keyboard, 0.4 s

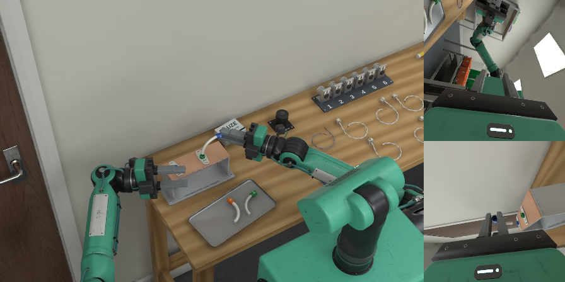R 51 1497 1325, -93 2 36, 2 100 -1, 13. L -67 1452 1132, 99 -11 0, -11 -98 16, 39. Camera 1690, 1 76 66, 100 -1 0

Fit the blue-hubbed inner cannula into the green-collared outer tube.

R> a2 f18 w13 i1 x13
